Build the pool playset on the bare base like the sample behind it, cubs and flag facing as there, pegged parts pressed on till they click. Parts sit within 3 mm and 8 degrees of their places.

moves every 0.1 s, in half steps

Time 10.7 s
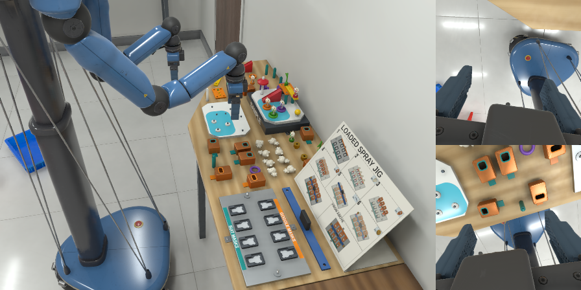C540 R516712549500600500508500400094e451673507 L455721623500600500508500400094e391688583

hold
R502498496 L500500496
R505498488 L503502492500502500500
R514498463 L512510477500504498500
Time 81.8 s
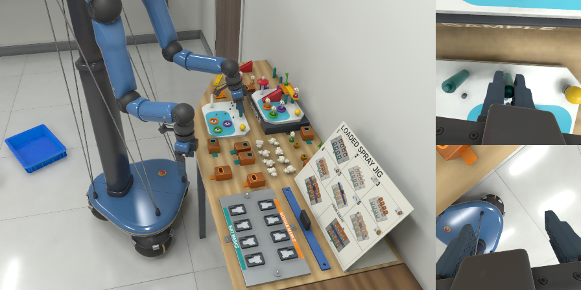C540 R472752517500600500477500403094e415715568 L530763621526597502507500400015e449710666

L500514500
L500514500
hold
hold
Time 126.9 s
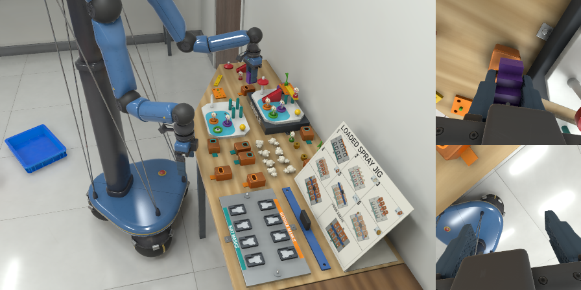C540 R472752517500600500477500403094e415715568 L543754677500600500550500414033e465706681

L441502466500438500500
L446500460500436502500
L451500454500436502500
L455504451500438500500
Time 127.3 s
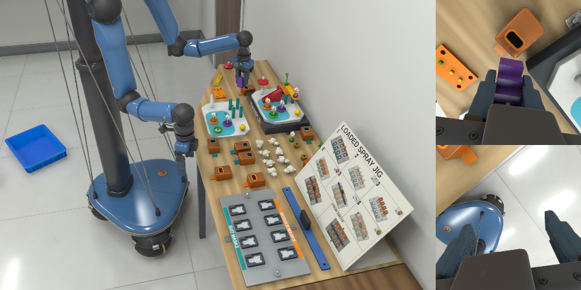C540 R472752517500600500477500403094e415715568 L532754669500600500581500442033e454710679

L457510447498438500500
L462516444498438500500
L468522438500438500500
L473526437500440500500
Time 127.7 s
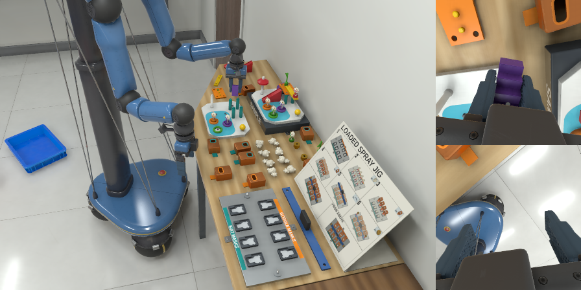C540 R472752517500600500477500403094e415715568 L524758656500600500599500486033e448712677

L478528443498448500500
L483524454498460500500
L491514471500476500500
L496506485500488500500
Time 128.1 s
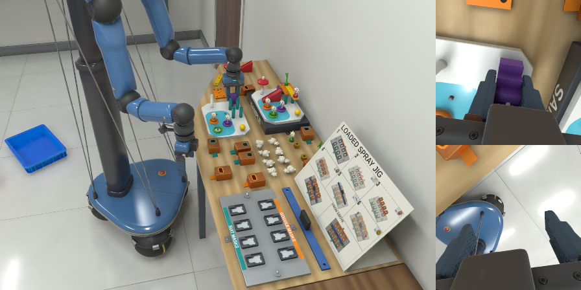C540 R472752517500600500477500403094e415715568 L520763646500600500599500517033e446713675

L501502494
hold
hold
hold
L500502500500498500500
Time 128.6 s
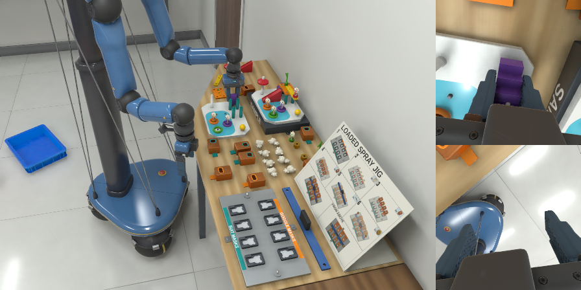C540 R472752517500600500477500403094e415715568 L520763645500600500598500518033e446713674

L500506500
L500510502500498500500
L500512502
L498514500
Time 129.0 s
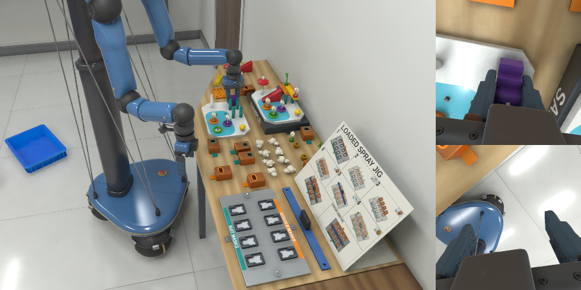C540 R472752517500600500477500403094e415715568 L520765646500600500598500519033e446713675

L500514500
L500514500
L500512500
L500512500
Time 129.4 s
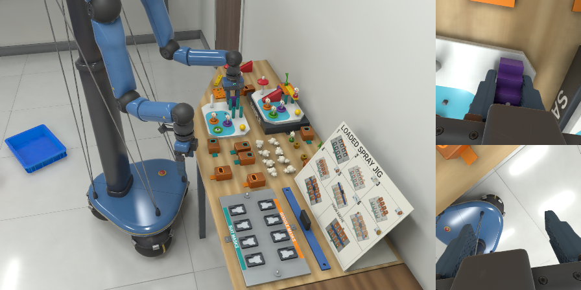C540 R472751517500600500477500403094e415714568 L520767645501600500598499519033e446713675

L500510500
L500506500
L500500500
L500498500
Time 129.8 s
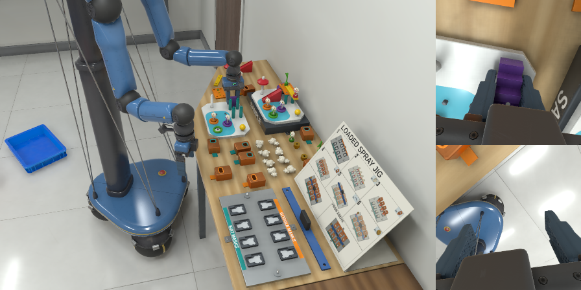C540 R472752517500600500477500403094e415715568 L520767645500600500598500519033e446713675

hold
hold
L500498500500500502511
hold
hold
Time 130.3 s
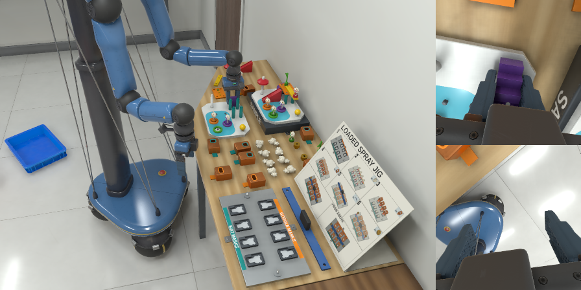C540 R472752517500600500477500403094e415715568 L520767645500600499598500519037e446713675

hold
hold
hold
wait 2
L500490500
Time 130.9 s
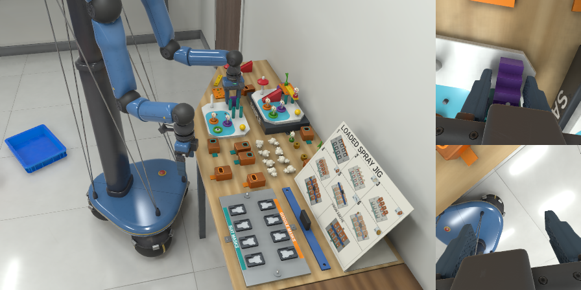C540 R472752517500600500477500403094e415715568 L520767645500600500598500519044e446713675

L500478500
L498458502
L495444508
L485454529
